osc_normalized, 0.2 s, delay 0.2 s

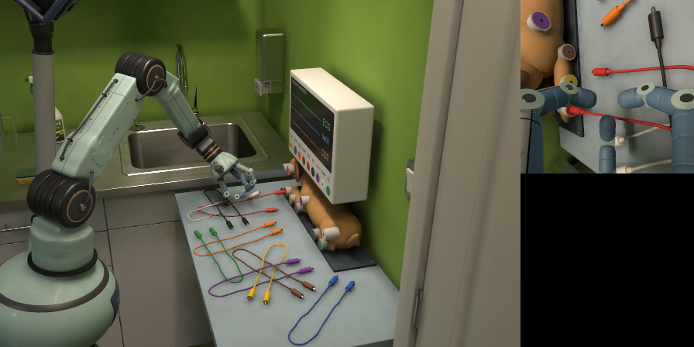R 498 269 62, 60 -43 -67, -47 49 -73, 26, tips 0 -21 133, 18 10 132, -18 11 133. Camera 130 -1302 887, 23 88 -43, 97 -25 -1

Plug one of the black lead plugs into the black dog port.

[-0.103, -0.051, -0.012, 0.062, 0.082, -0.341, 0.63, 0.000, 0.000, 0.000, 0.000, 0.000, 0.000, 0.000, 0.000, 0.000]
